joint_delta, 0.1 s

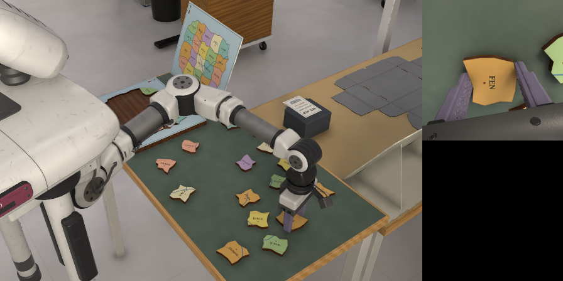R joints -6 99 94 98 82 85 -4, 623 -357 17, 0 1 -100, -100 -5 0, 54. Torso joints 576. Base. Camera -172 -760 973, 59 51 -62, 65 -76 -1

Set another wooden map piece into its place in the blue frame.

R495512487502486511498490 B500500500
